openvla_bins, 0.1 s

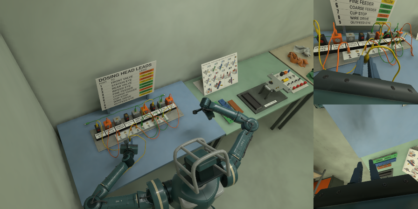R 378 89 1566, 32 47 83, -36 -74 56, 20. L -184 245 1480, -7 -43 90, 99 6 10, 13. Base. Camera 1451, 7 -63 -77

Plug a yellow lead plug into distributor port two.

128 128 128 128 128 128 46 125 126 141 129 130 128 25 128 128 128
